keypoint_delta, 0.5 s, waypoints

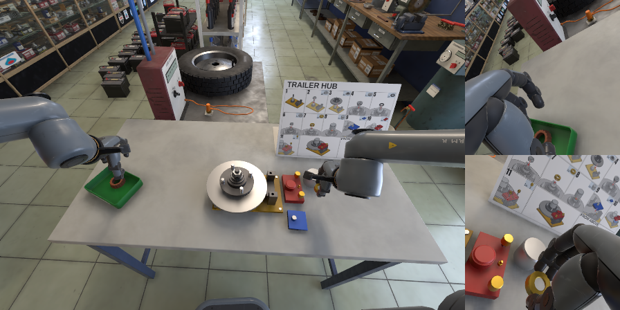R 274 514 319, -1 100 -1, 38 1 92, 28, tips 17 24 123, 26 69 124, 6 68 124, -13 41 61. L -320 442 351, 0 100 1, 29 1 -96, 29, tips 18 -16 108, 27 -78 109, 6 -44 75, -13 -40 66. Head -2 49. Camera 1480, 0 75 66, 100 0 0

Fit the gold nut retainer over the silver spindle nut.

R338440528506500512495500486t500505499i500497500m500498499r500500500 L499501501502499495499499504t500501500i500500500m500500500r500500500
